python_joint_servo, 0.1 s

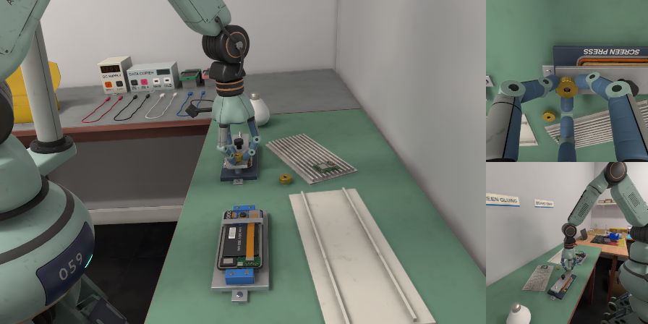R joints -43 27 115 -10 33 -20, 311 303 57, 0 0 -100, 32 95 0, 21, tips 0 -19 145, 16 9 146, -16 9 146. Torso joints 275. Base. Camera 531 -441 430, -24 86 -45, 97 23 -8
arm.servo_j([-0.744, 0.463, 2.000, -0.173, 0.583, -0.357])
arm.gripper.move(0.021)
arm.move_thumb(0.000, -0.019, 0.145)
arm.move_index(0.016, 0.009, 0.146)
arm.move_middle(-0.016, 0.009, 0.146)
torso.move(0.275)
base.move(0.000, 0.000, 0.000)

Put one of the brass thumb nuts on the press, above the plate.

arm.servo_j([-0.744, 0.462, 2.002, -0.174, 0.581, 0.125])
arm.gripper.move(0.006)
arm.move_thumb(0.000, 0.000, 0.135)
arm.move_index(-0.007, -0.005, 0.130)
arm.move_middle(0.009, -0.005, 0.130)
